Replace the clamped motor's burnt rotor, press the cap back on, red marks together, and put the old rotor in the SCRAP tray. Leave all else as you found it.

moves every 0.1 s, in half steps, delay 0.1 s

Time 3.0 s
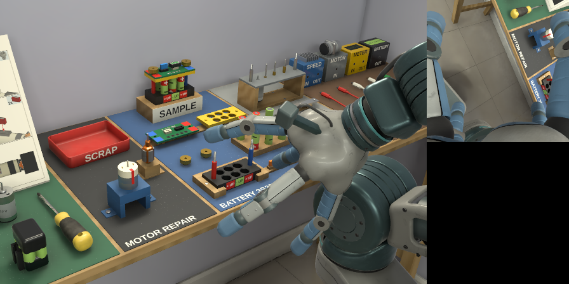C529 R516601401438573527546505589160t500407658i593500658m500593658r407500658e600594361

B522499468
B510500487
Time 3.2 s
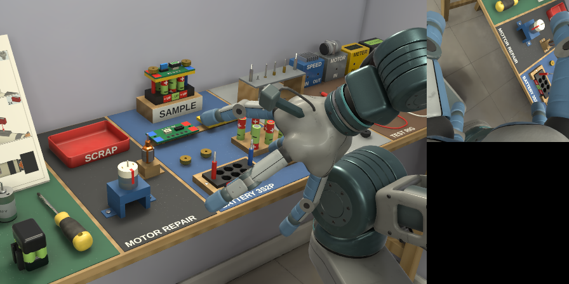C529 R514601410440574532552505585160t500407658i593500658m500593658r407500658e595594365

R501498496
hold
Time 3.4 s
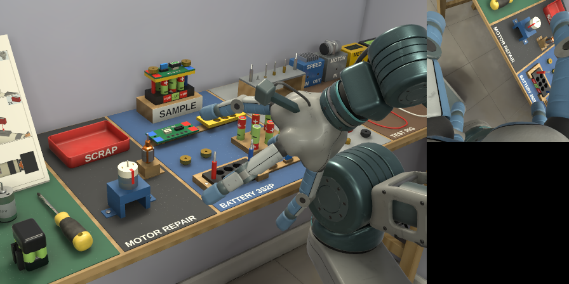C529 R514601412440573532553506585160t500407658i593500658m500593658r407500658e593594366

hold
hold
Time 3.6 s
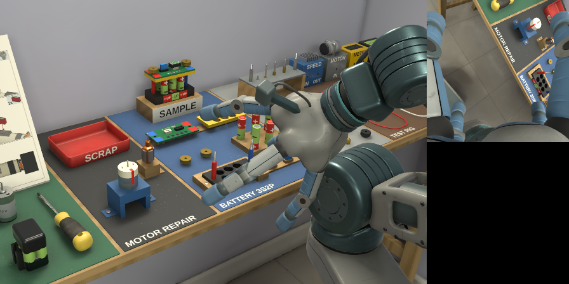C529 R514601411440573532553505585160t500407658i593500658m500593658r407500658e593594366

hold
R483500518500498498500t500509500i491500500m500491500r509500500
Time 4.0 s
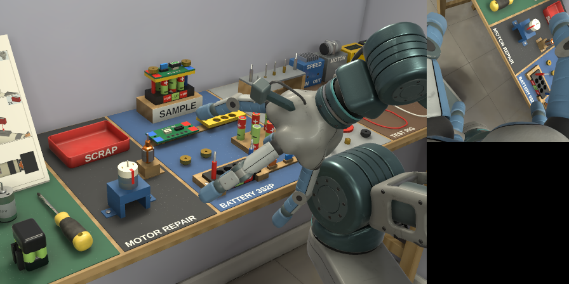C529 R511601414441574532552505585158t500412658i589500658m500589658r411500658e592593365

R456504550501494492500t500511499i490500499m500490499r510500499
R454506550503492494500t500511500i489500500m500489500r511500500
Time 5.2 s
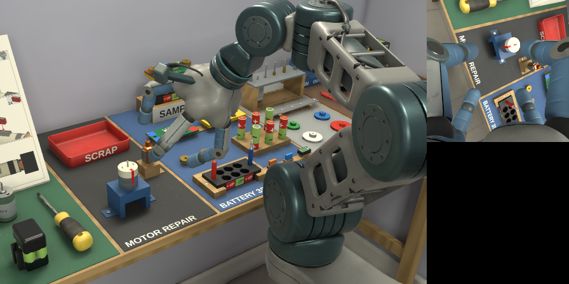C529 R482611447450583524536494593072t500457658i548500658m500548658r452500658e547558370

R461528547503494492500t500506500i487500500m500487500r513500500
R465528541503494494500t500506500i488500500m500488500r512500500
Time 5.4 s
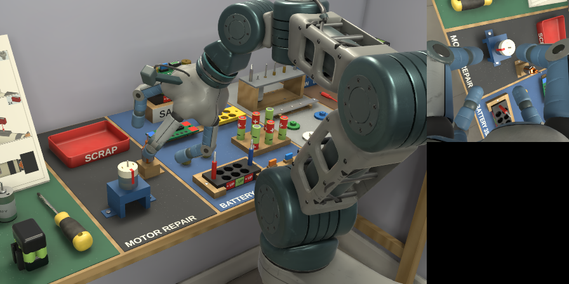C529 R479613451452584524534493594061t500463658i543500658m500543658r457500658e546555373

R471524534503494496500t500506498i492500498m500493498r507500498
R483514520t500518494i478500491m500478491r522500491
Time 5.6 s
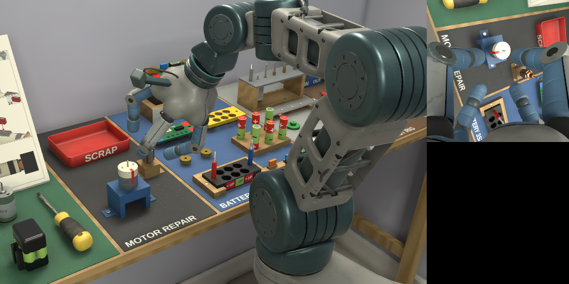C529 R476616455453585523532492595052t500465658i536500658m500536658r464500658e543551379

R495504507502500498500t500506498i490500497m500490497r510500497
Rt500509497i483500494m500482494r518500494
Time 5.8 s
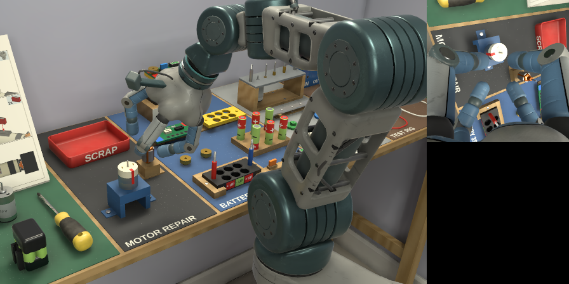C529 R474617457453585523531491595032t500475654i526500654m500526654r474500654e542550382

Rt500490503i510500504m500510504r490500504
R496502501498500498500t500491503
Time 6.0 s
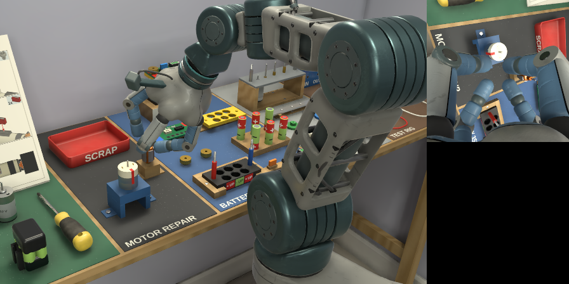C529 R475617457454585523531491595024t500476654i520500653m500520653r480500653e542550382

R484508510492500487500t500491503i513500505m500513505r487500505
R469518518487500476500
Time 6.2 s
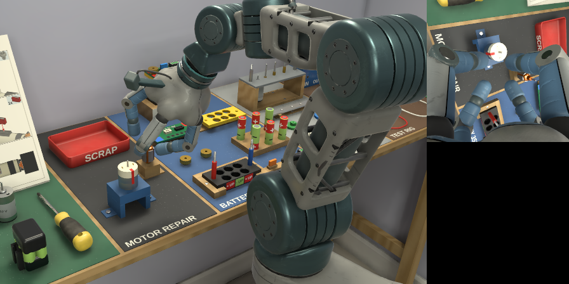C529 R473618457457588521530492595044t500468657i531500657m500531657r469500657e540548385

R460528522484500469500
R461530518483500467500
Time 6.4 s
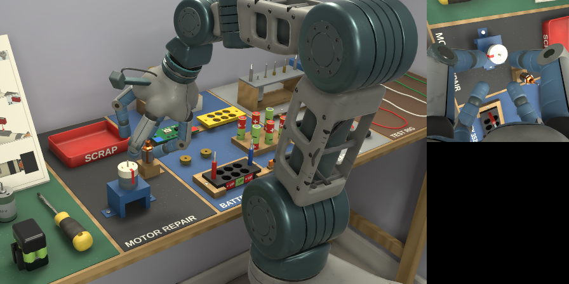C529 R469621460467593516529494595046t500467657i533500657m500532657r468500657e534546394

R467530515483500465500
R474528514485500465500
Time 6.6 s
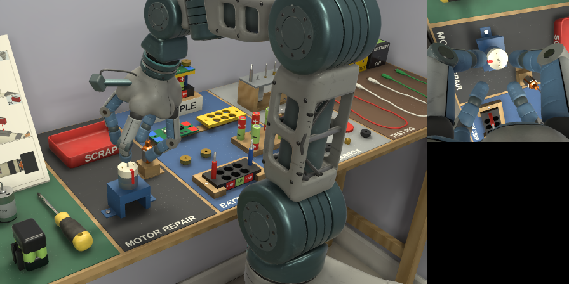C529 R467623461477597511529496596047t500467657i533500658m500533658r467500658e530545398

R480528511487500468500
R489528506486500472500
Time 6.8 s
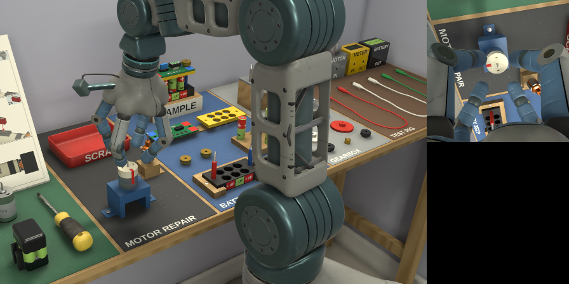C529 R464627462492600504528499596047t500467657i533500658m500533658r467500658e518547409

R494532501491500482500
R498536500
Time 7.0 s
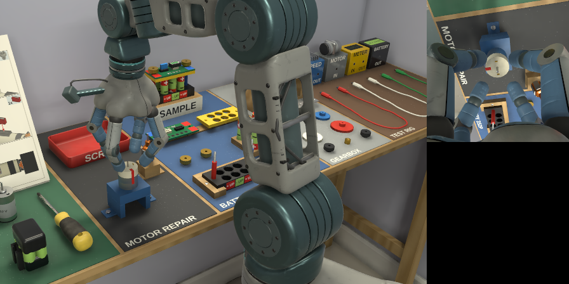C529 R464631462500600499528501596047t500467657i533500658m500533658r467500658e513549413

R500528500
R502516500
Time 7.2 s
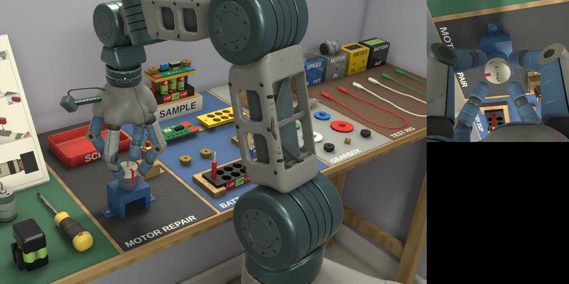C529 R464634462500600499528501596047t500467657i533500658m500533658r467500658e512549413

hold
R500502500
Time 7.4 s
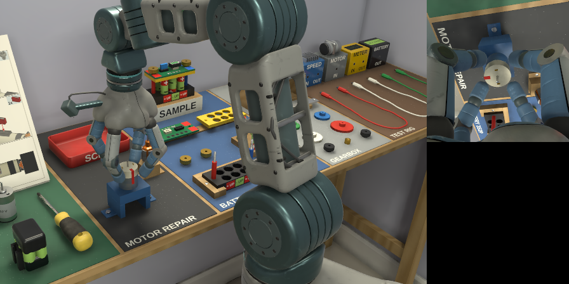C529 R464635462500600499528500596047t500467657i533500658m500533658r467500658e512549413

R500500500
Rt500504500i495500500m500495500r505500500
hold
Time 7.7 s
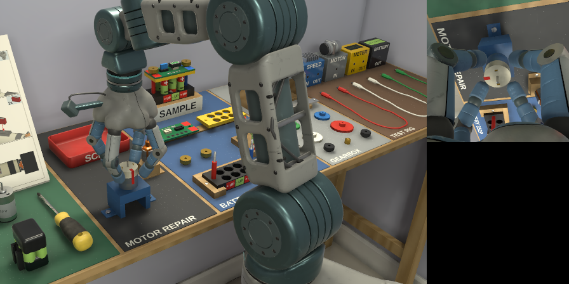C529 R464635462500600500528500596046t500467657i533500658m500533658r467500658e512549413

Rt500504500i495500500m500495500r505500500
Rt500504500i495500500m500495500r505500500
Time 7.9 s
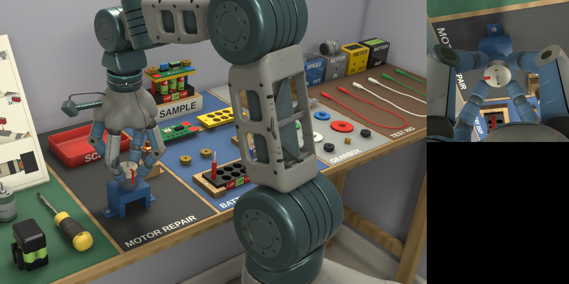C529 R464635462500600500528500596040t500470657i529500658m500529658r471500658e512549413

Rt500504500i495500500m500495500r505500500
Rt500504500i495500500m500495500r501500500
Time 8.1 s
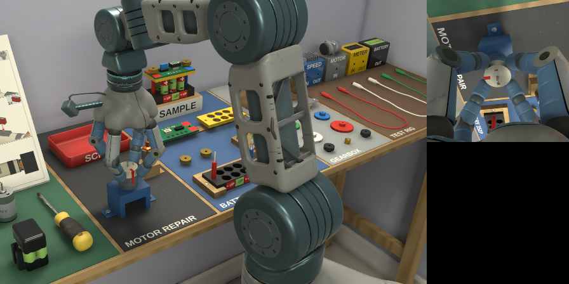C529 R464635462500600500528500596034t500473657i526500658m500527658r473500658e512549413

Rt500504500i499500499m500500499
Rt500511495i481500491m500480491r521500491
Rt500521488i467500480m500466479r536500479
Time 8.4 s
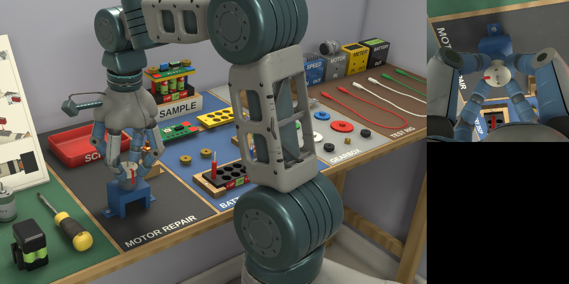C529 R464635462500600500528500596033t500474658i526500658m500527658r473500658e512549413

Rt500523486i464500477m500462476r538500476
Rt500522488
Ri465500478m500464477
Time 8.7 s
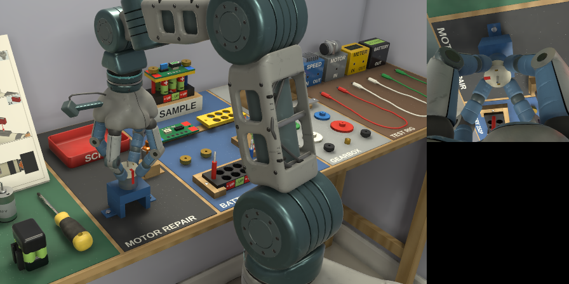C529 R464635462500600500528500596029t500476656i524500657m500524657r475500657e512549413

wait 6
R500490500
R500482500
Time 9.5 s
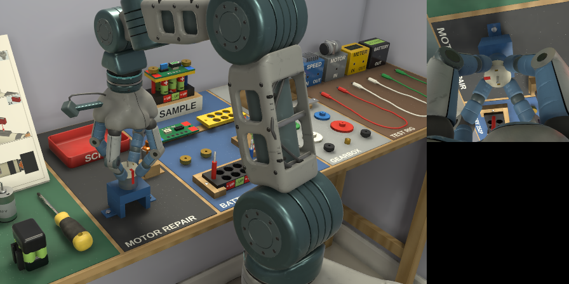C529 R464635462500600500528500596029t500476656i524500657m500524657r475500657e512549413

R500468500t500522488i463500476m500462475r539500475
R500466500t500521489i465500478m500464477r536500477
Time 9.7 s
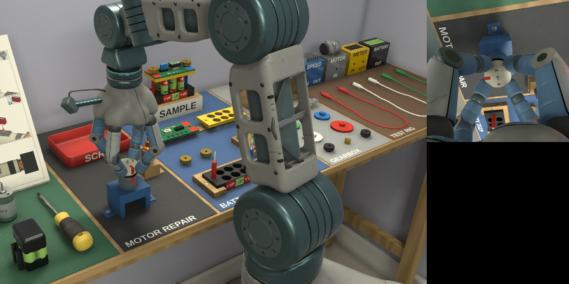C529 R464633462500600500528500596029t500476656i524500657m500524657r475500657e513549413

R500462500
R500460500
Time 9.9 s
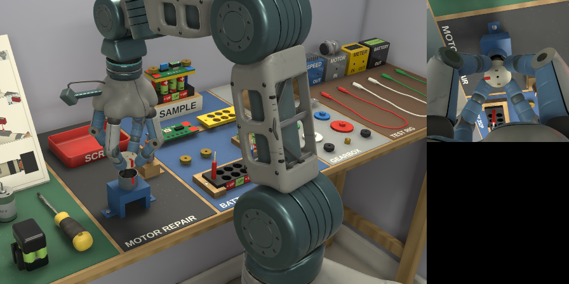C529 R464628462500600500528500596029t500476656i524500657m500524657r475500657e514548412

R500474500
hold
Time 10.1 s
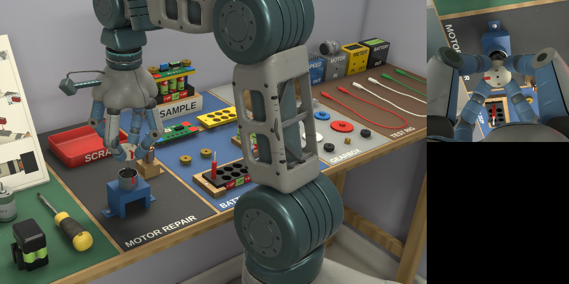C529 R464625462500600500528500596029t500476656i524500657m500524657r475500657e514548412

hold
hold
hold
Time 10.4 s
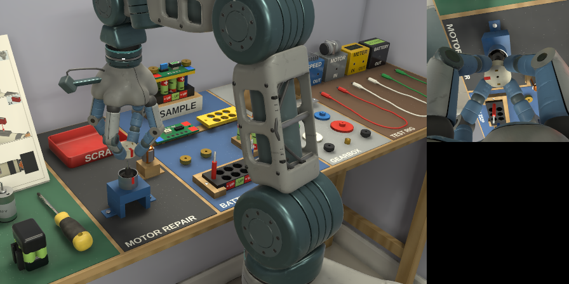C529 R464624462500600500528500596029t500476656i524500657m500524657r475500657e514548412

hold
R500502500
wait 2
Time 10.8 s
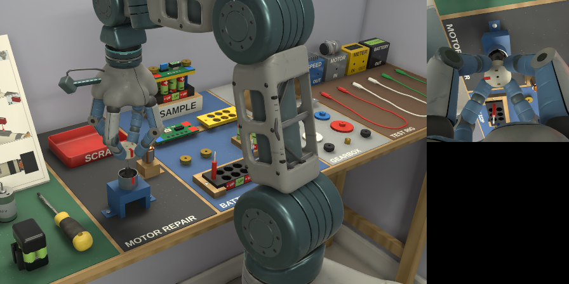C529 R464625462500600500528500596029t500476656i524500657m500524657r475500657e514548412

hold
R488498523
R473498546
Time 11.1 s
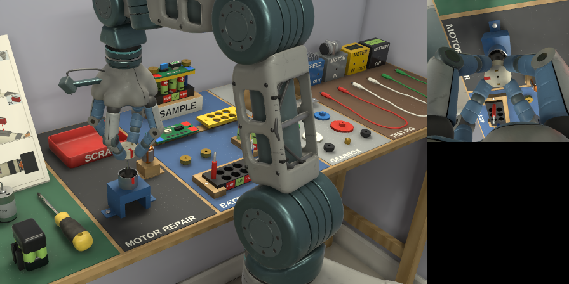C529 R464625462500600500528500596029t500476656i524500657m500524657r475500657e514548412

R461518569
R456538576t500522488i463501476m500462475r539501475
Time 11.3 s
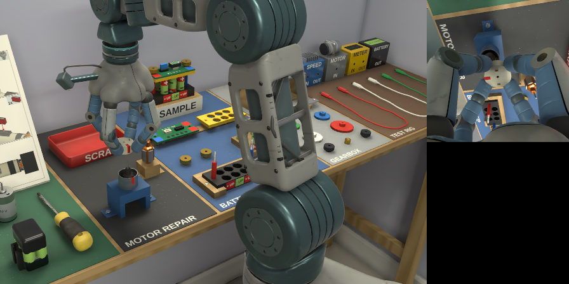C529 R461624467500600500528500596029t500476656i524500657m500524657r475500657e511550416

R459564569t500525485i459501471m500458470r542501470
R468584554t500528483i456501466m500454465r546501465
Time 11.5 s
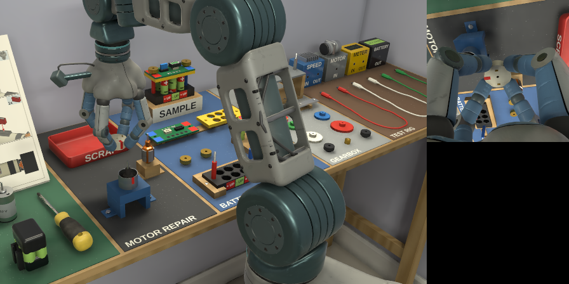C529 R455630477500600499528501596029t500476656i524500657m500524657r475500657e503557427

R478594535t500529482i454501464m500453463r547501463
R489594521i454501464r547501463
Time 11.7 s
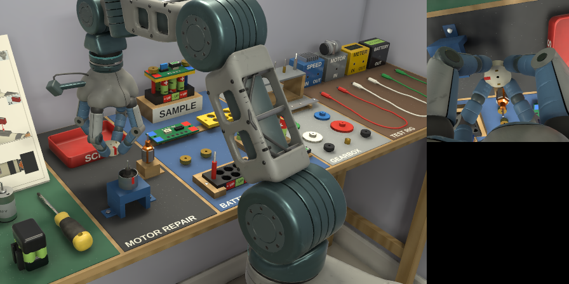C529 R452639482501600499528501596029t500476656i523500657m500524657r476500657e500561432

R495574507i454501464r547501463
R500548502
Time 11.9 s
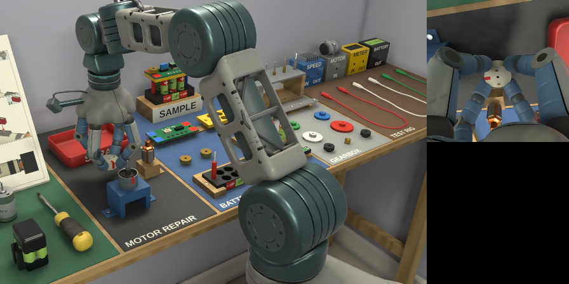C529 R451649484501600499528501596029t500476656i523500657m500524657r476500657e498564434

R500522498
Rt500527484i456501467m500455466r545501466
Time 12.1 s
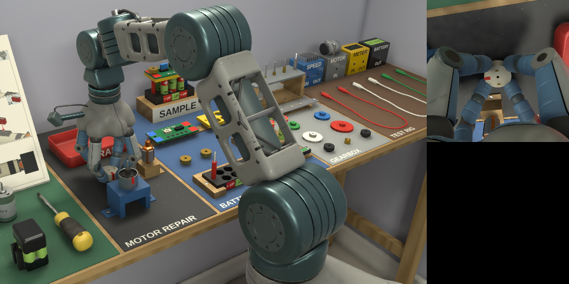C529 R451653484500600499528501596029t500476656i523500657m500524657r476500657e497564434

Rt500522488i463501475m500461474r539501474
R500500500t500520490i465501478m500464477r536501477
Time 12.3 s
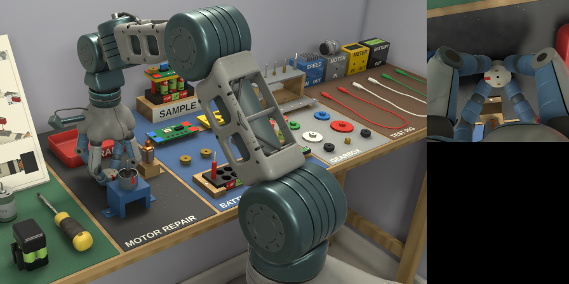C529 R451653484500600500528500596029t500476656i523500657m500524657r476500657e497564434

Rt500515493i473501485m500471484r529501484
Rt500505498i490500496m500490496r510500496
R500498500t500499500i501500500m500501500r499500500
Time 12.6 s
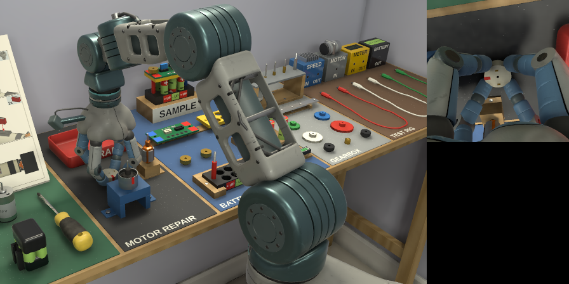C529 R451653484500600500528500596030t500476656i524500657m500525657r475500657e498564434

Rt500497500i503500500m500503500r497500500
R500494500t500496500i505500500m500505500r495500500
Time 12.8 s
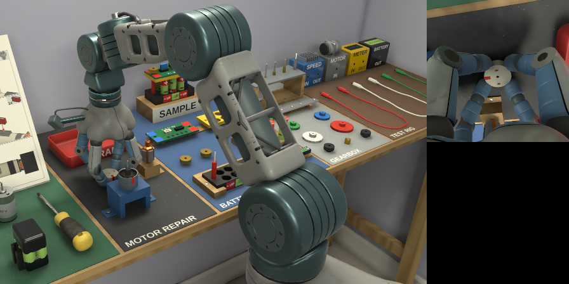C529 R451653484500600500528500596033t500474656i525500657m500526658r474500658e498564434

R500472500t500493500i507500499m500507499r493500499
R502448498t500494501i506500500m500506500
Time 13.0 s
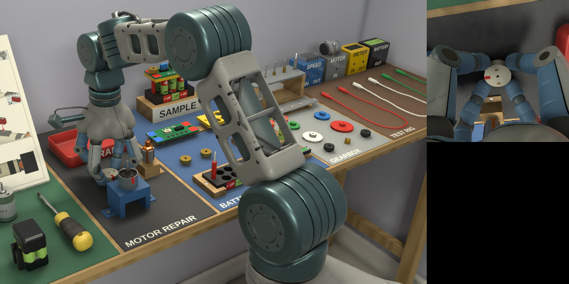C529 R451651484500600500528500596040t500471656i529500657m500530657r470500658e498563434

R505422493t500497501m500503500r497500500
R510406485t500504501i495500500m500494500r506500500
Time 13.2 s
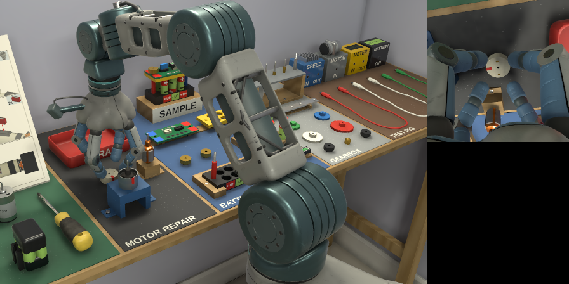C529 R451646484500600500528500596046t500468657i532500657m500533657r467500657e499562433

R519406467t500511500i489500500m500488500r511500500
R530418448t500511500i489500500m500488500r511500500
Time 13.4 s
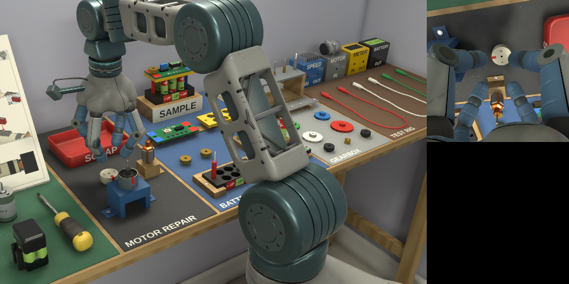C529 R453633480500600500528500596037t500472657i528500657m500528657r472500657e503557428

R541440431t500512500i489500500m500488500r512500500
R548468422t500502499i497500499m500497499r503500499
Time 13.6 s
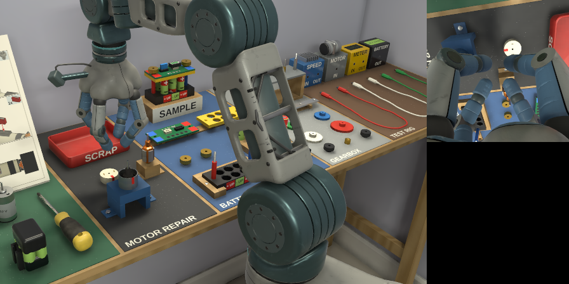C529 R457626473499600500528500596023t500479657i522500657m500521657r478500657e508552421

R540504433t500505498i492500497m500492497r508500497
R528534452t500501500i499500500m500499500r501500500
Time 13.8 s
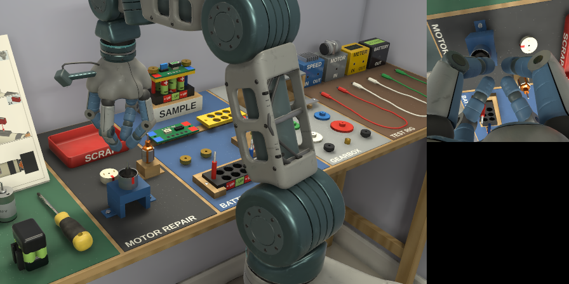C529 R462625465499600500528500596019t500481656i519500656m500518657r481500656e512549414

R514544476t500504499i495500498m500495498r505500498
R505536493t500505498i493500497m500492497r507500497
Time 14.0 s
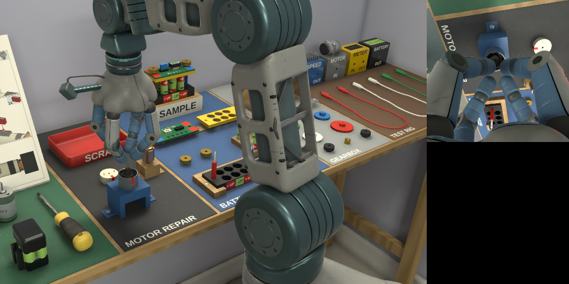C529 R464629463500600500528500596015t500482656i517500656m500517656r483500656e513548413

R502520500t500501501i499500501m500500501r501500501
Rt500499501i501500501m500501501r499500501
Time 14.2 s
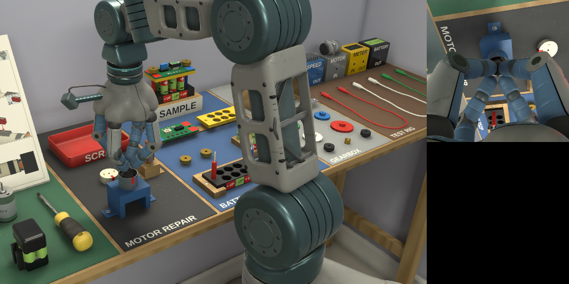C529 R464632462500600500528500596008t500485655i514500654m500513655r486500654e513548413

Rt500501500i498500499m500498499r502500499
R500500500t500499500i502500501m500501501r499500501
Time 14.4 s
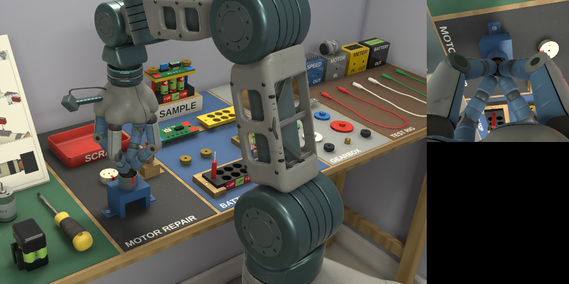C529 R464633462500600500528500596011t500484657i515500656m500514656r485500656e513549413

Rt500503499i497500499m500496499r503500499
Rt500502501i500500502m500500502r500500502
Ri499500502m500498502r501500502
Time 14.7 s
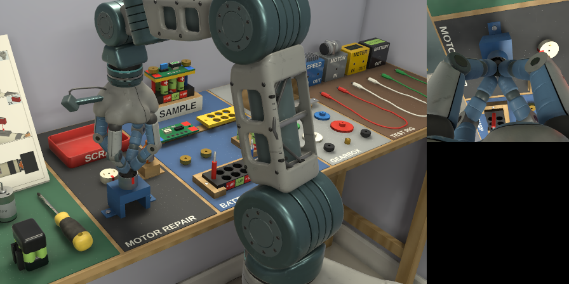C529 R464633462500600500528500596008t500486656i514500655m500513656r486500656e513549413

Rt500502502i499500502m500498502r501500502
Rt500503501i497500501m500496501r503500501
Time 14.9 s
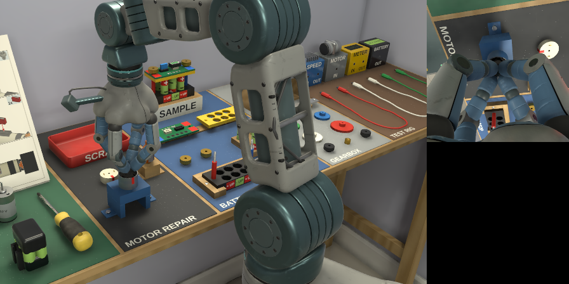C529 R464633462500600500528500596007t500487657i514500657m500512657r486500657e513549413

Rt500504500i496500500m500495500r505500500
Rt500506500i495500500m500494500r506500500
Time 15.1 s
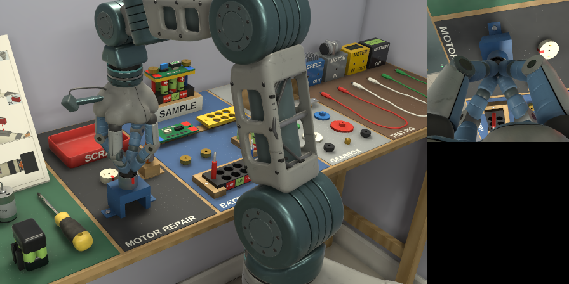C529 R464633462500600500528500596004t500488658i513500658m500511659r487500658e513549413

Rt500506500i494500500m500494499r506500500
Ri493500499r507500499
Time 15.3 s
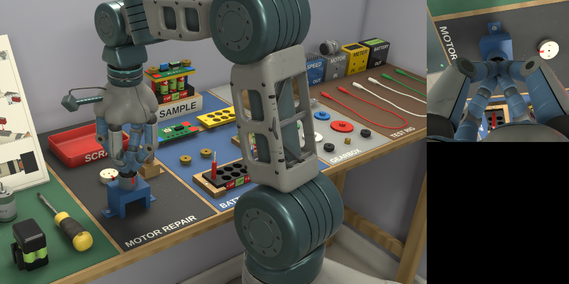C529 R464633462500600500528500596002t500490659i512500659m500511660r488500660e513549413

Rt500505497i493500497m500491496r508500496
Rt500508494i489500493m500487492r512500492
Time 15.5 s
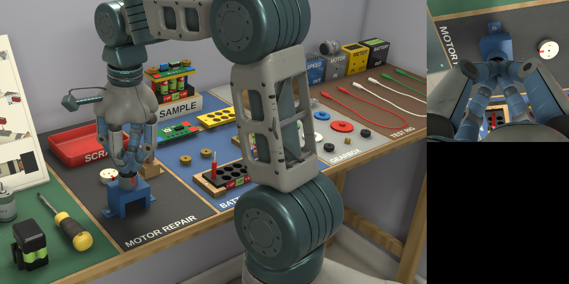C529 R464633462500600500528500596002t500490660i512500660m500511660r488500660e513549413

Rt500511493i485500490m500483490r516500490
Rt500512492i483500489m500481488r518500489
